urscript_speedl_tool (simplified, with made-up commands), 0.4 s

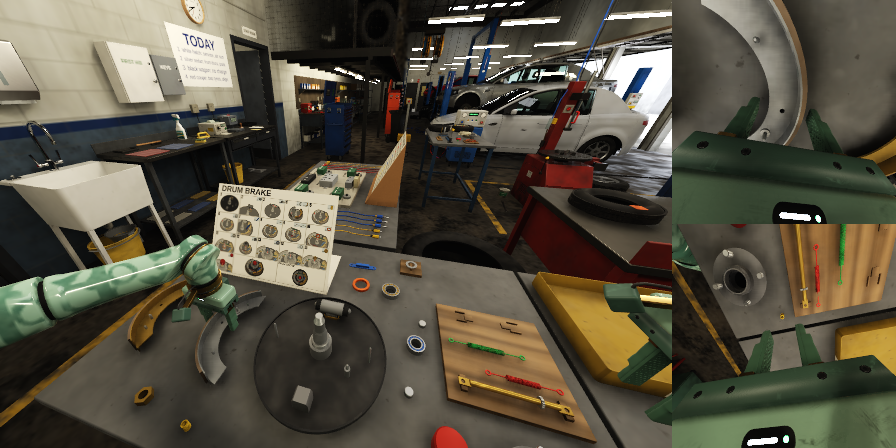R 395 329 134, 1 100 0, 25 0 97, 32. L -294 505 368, -1 100 0, -95 -1 31, 66. Base. Head 14 31. Camera 1394, 0 51 86, 100 0 0

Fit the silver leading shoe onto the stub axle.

right: speedl(in_tool([0.000, 0.000, 0.000, 0.00, 0.00, 0.00]), a=5)
right: rq_move(180)
left: speedl(in_tool([0.001, -0.001, 0.013, 0.00, 0.00, 0.00]), a=5)
left: rq_move(102)
set_base([0.000, 0.000, 0.000])
set_head([0.00, 0.00])
